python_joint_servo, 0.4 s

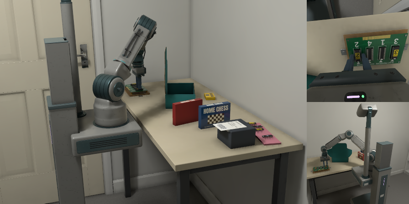R joints -36 49 42 87 -37 58 -92, 332 511 46, 1 0 -100, 1 100 0, 23. Torso joints 449. Base. Camera -222 -1582 635, 28 91 -30, 95 -30 -3
arm.servo_j([-0.625, 0.852, 0.727, 1.522, -0.642, 1.009, -1.604])
arm.gripper.move(0.023)
torso.move(0.449)
base.move(0.000, 0.000, 0.000)

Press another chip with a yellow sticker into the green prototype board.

arm.servo_j([-0.619, 0.837, 0.736, 1.519, -0.632, 1.026, -1.611])
